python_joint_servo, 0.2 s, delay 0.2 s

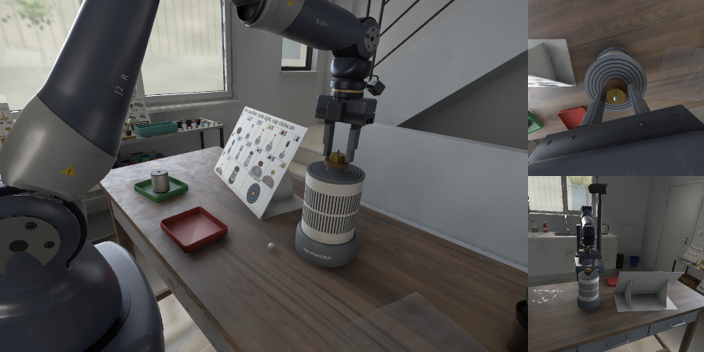R joints 6 38 62 0 80 -11, 585 -55 255, -1 -1 -100, 10 -100 1, 44. Torso joints 570. Base. Camera 104 -372 438, 59 70 -40, 77 -64 3
arm.servo_j([0.102, 0.670, 1.082, -0.007, 1.395, -0.198])
arm.gripper.move(0.044)
torso.move(0.570)
base.move(0.000, 0.000, 0.000)

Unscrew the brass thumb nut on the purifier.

arm.servo_j([0.100, 0.672, 1.079, -0.009, 1.397, 0.760])
